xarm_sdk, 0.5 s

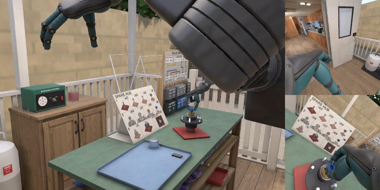R 625 -391 1038, -1 0 -100, 98 22 -1, 24, tips 15 27 124, 24 66 125, 6 66 125, -10 42 56. L 336 520 1424, 48 -5 -88, -18 -98 -5, 96, tips 15 12 123, 21 -106 124, 4 -106 125, -13 -107 122. Base. Camera -222 785 1421, 73 -65 -21, -67 -75 2
right.set_servo_cartesian([624.6, -390.6, 1038.2, -179.4, -0.2, 102.8])
right.set_gripper_position(213)
right.move_thumb(15.1, 27.3, 124.2)
right.move_index(24.1, 66.2, 125.3)
right.move_middle(6.1, 66.5, 125.0)
right.move_ring(-9.8, 42.3, 55.9)
left.set_servo_cartesian([335.9, 520.2, 1423.5, -177.0, -28.6, -11.7])
left.set_gripper_position(850)
left.move_thumb(15.0, 12.0, 123.1)
left.move_index(21.1, -105.6, 124.2)
left.move_middle(4.0, -106.2, 125.3)
left.move_ring(-12.6, -106.9, 121.5)
base.move(0.0, 0.0, 0.0)

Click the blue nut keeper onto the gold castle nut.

right.set_servo_cartesian([624.9, -390.5, 1027.1, -179.5, -0.2, 102.8])
right.set_gripper_position(84)
right.move_thumb(16.7, 44.1, 119.6)
right.move_index(23.0, 56.8, 123.4)
right.move_middle(6.0, 59.7, 122.4)
right.move_ring(-9.7, 41.5, 56.4)
left.set_servo_cartesian([336.0, 520.1, 1423.5, -177.0, -28.6, -11.7])
